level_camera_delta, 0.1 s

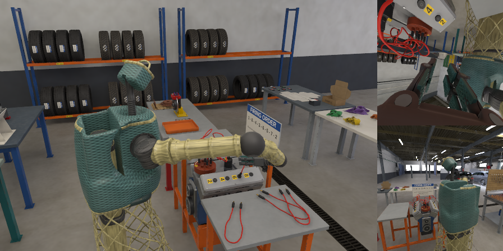R 339 854 1550, -83 26 48, -52 -11 -84, 28. Base. Camera 1128, 0 37 93, 100 1 0

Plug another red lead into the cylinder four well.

R566529517495527502500 B500500500
